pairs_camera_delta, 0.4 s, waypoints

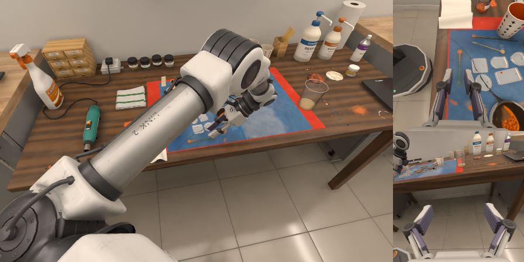R 587 225 542, -25 -58 78, 97 -10 23, 96. L 58 -1 752, -70 54 47, -14 -75 65, 24. Camera 1387, 0 -65 -76

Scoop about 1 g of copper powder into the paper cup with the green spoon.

R: position x=+0 y=+0 z=+0 rotation rx=+0.0 ry=+0.1 rz=-0.1 | L: position x=+1 y=-2 z=+2
